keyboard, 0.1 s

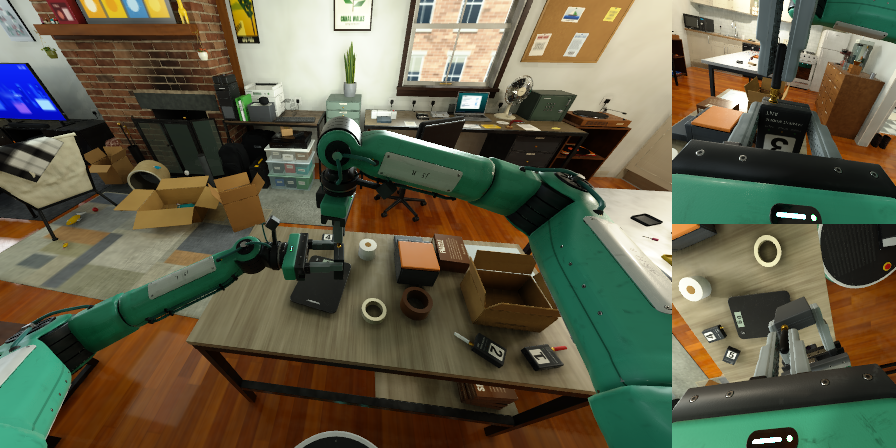R 8 347 374, 1 100 1, -24 1 -97, 13. L 4 403 359, 100 0 -1, -1 0 -100, 54. Base. Head 0 40. Camera 708, 0 65 76, 100 0 0

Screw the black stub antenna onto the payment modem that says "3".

R> x2 L> x10
